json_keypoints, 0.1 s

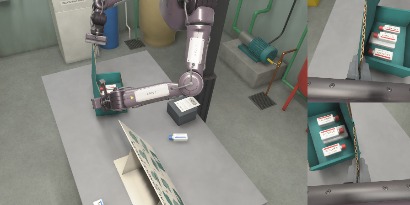R 466 -182 172, 28 47 -84, 93 -34 13, 3. L 490 146 143, 24 -72 -65, -97 -21 -13, 3. Base. Camera 537 1153 1118, -22 -68 -70, -96 28 3
{"right": {"points": [431.7, -237.9, 272.1, 455.2, -177.8, 170.3, 476.3, -185.4, 173.2]}, "left": {"points": [460.3, 232.6, 220.6, 478.7, 143.6, 141.5, 500.6, 148.4, 144.4]}, "base": [0.0, 0.0, 0.000]}

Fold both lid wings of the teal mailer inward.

{"right": {"points": [429.5, -238.2, 272.0, 454.5, -178.9, 170.2, 473.1, -185.7, 172.8]}, "left": {"points": [458.2, 233.6, 220.9, 477.9, 144.9, 141.9, 497.7, 149.3, 144.5]}, "base": [-0.1, -0.1, 0.000]}
